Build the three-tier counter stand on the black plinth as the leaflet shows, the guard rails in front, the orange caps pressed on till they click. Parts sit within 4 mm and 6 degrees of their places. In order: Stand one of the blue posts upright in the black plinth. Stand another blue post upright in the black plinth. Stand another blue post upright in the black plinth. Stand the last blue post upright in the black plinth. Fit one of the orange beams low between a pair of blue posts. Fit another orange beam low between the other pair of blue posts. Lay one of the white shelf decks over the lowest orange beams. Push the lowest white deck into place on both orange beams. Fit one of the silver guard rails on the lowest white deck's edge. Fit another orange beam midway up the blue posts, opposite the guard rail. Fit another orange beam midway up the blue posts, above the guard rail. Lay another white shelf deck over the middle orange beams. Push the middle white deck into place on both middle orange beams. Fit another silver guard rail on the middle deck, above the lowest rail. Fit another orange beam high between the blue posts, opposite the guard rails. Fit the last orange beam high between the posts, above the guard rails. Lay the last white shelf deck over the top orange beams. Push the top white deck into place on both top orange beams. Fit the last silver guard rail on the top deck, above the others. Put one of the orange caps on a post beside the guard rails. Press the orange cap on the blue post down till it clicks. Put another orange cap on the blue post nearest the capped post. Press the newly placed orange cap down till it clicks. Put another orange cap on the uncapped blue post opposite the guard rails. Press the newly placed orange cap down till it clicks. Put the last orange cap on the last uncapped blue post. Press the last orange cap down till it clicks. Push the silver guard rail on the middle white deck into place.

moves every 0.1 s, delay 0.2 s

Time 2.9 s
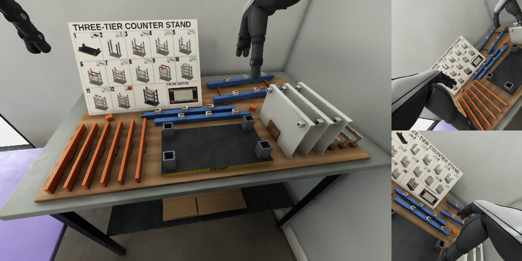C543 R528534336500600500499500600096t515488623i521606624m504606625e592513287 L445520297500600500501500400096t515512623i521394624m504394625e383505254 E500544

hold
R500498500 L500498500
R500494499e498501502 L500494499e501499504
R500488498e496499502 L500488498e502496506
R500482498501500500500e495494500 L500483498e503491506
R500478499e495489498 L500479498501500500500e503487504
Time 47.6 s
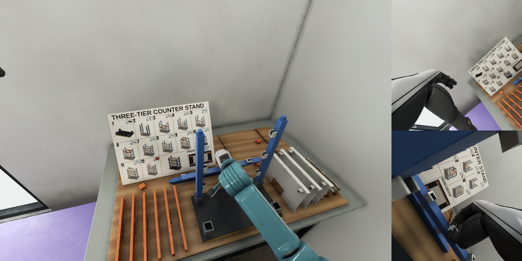C537 R532628356534585540468471590009t519534623i523559623m507558622e569618264 L423523301500600500528500404096t515512623i521394624m504394625e382521248 E484538

R499463491515494475500
R499469489516495475500
R501473488515496475500
R504475485515497474500
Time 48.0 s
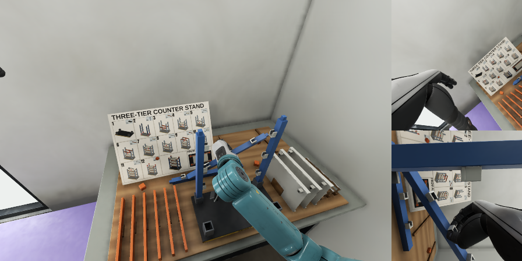C537 R532606353557555561447468578009t519534623i523559623m507558622e574616268 L423523301500600500528500404096t515512623i521394624m504394625e382521248 E484538

R506475482515499474500
R511475477513504474500
R518475473511509475500
R527479468508514476500e515497492
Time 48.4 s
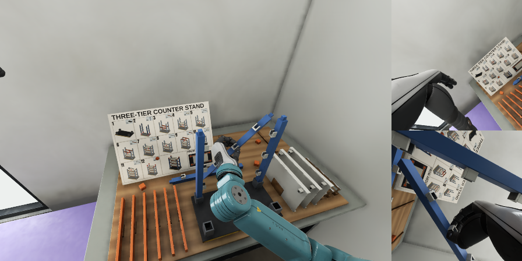C537 R534595347567521571434473570009t519534623i523559623m507558622e579615268 L423523301500600500528500404096t515512623i521394624m504394625e382521248 E484538

R536485465505518478500
R543493464502520481500
R546501465500520483500
R543511470499517486500
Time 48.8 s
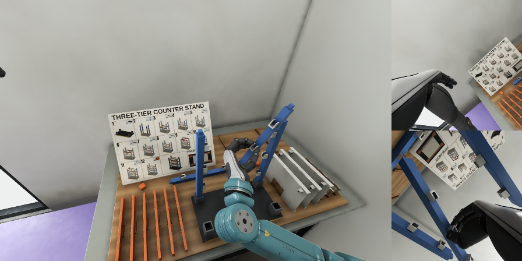C537 R548585332582483555443488581009t519534623i523559623m507558622e588613262 L423524301500600500528500404096t515512623i521394624m504394625e381522248 E484538

R537518476498514489500
R524519486499511493500
R511516494499507496500
R503510499
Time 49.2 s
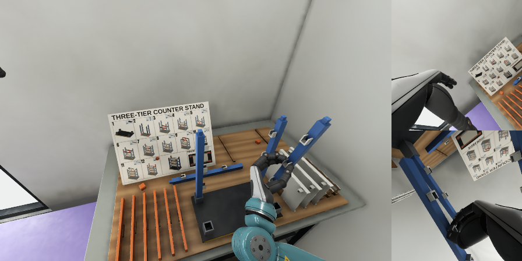C537 R563588320587469538459498591009t519534623i523559623m507558622e596611254 L422524301500600500528500404096t515512623i521394624m504394625e381522248 E484538

R501504500500501500500
hold
R500500500
hold
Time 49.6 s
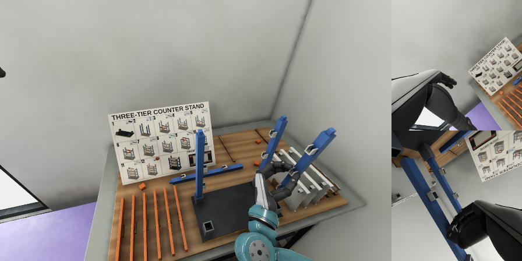C537 R566593319588466533465500594009t519534623i523559623m507558622e596611252 L422524301500600500528500404096t515512623i521394624m504394625e381522248 E484538

R499499500498501500500
R499499500496502500500
R499500500495503500500
R499500500495503499500
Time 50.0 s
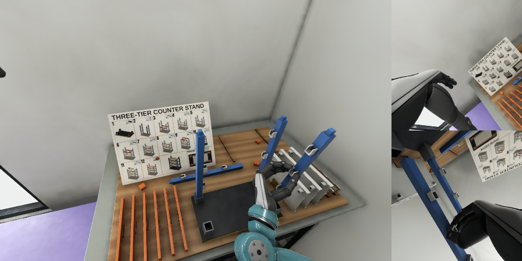C537 R566592319588466533465501594009t519534623i523559623m507558622e596611252 L423524301500600500528500404096t515512623i521394624m504394625e381522248 E484538

R499500500495502499500e492505495
R500500500495502500500
Re494504494
hold
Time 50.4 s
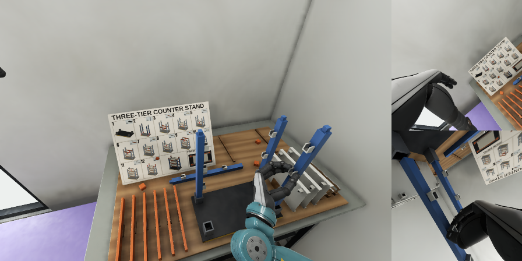C537 R566593319589468532469509595009t519535623i523559623m507558622e592613251 L423524301500600500528500404096t515512623i521394624m504394625e382522248 E484538

hold
hold
hold
hold
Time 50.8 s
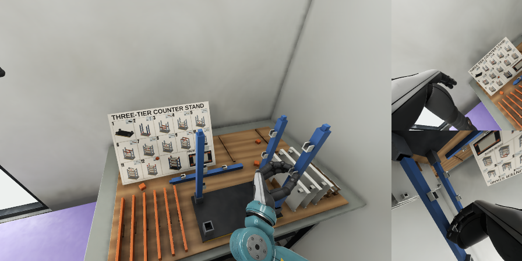C537 R566592319590469532470511595009t519535623i523559623m507558622e591614250 L423523301500600500528500404096t515512623i521394624m504394625e382521248 E484538

R500501500499500499500
hold
R501502500
R501503500
R500503500
R500502500
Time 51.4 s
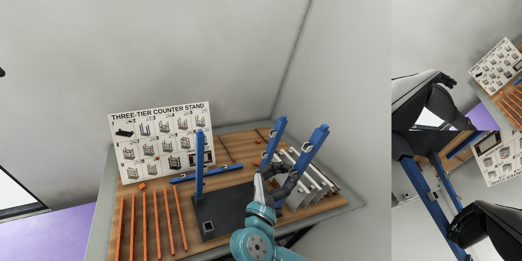C537 R566593319589469532470512595009t520535623i523559623m507558622e592613250 L423523301500600500528500404096t515512623i521394624m504394625e382521248 E484538

R500503500
R500505500
R500505500
R500505500
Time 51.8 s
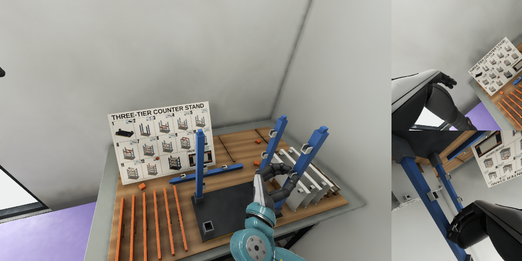C537 R566594319589469532470512595009t520535623i523559623m507558622e592613249 L423523301500600500528500404096t515512623i521394624m504394625e382521248 E484538

R500506500
R500506500
R500506500
R500505500
